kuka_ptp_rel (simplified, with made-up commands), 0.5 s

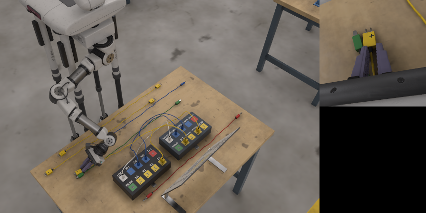R joints 85 89 -117 103 -142 96 129, 585 -459 16, -14 -80 -58, -98 18 -1, 15. Torso joints 672. Base. Camera 1511 -815 1649, -45 45 -77, 70 71 1

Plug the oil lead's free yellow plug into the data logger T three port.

PTP_REL {A1 -0.04, A2 -0.04, A3 -0.07, A4 -0.05, A5 -0.03, A6 0.03, A7 0.08}
GRIP(0.0)
